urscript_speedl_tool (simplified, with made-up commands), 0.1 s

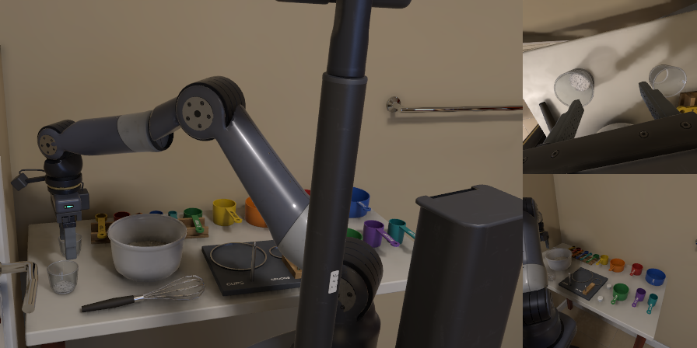R -361 575 1068, 1 100 0, -42 1 91, 83. Base. Camera 1491, 2 35 94, 100 -7 0

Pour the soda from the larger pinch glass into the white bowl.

speedl(in_tool([0.019, -0.044, -0.001, -0.04, -0.16, -1.89]), a=5)
rq_move(63)
set_base([0.000, 0.000, 0.00])
